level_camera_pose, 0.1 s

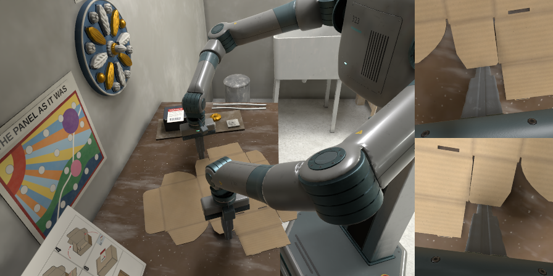R -104 789 910, 0 100 2, -97 0 -23, 0. L -15 789 535, 0 100 -2, 97 0 23, 0. Base. Camera 820, -6 61 79, 99 10 0
R474697478500600502403500477000 L496697384500600498597500523000 B500500500

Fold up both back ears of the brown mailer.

R475692472500600500403500477000 L495692389500600500597500523000
